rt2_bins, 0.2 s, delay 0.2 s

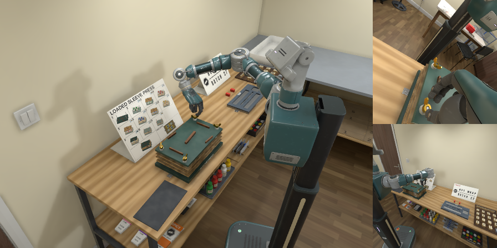R 467 -301 168, 0 0 -100, -87 48 0, 18, tips 14 30 125, 23 63 125, 6 63 125, -10 41 66, -22 40 59. Base. Camera 190 928 1062, 20 -76 -61, -97 -26 0

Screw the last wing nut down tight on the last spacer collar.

0 129 128 128 127 128 196 209 128 128 128 128 128 128 128 128 128 128 128 128 128 128 128 128 128 128
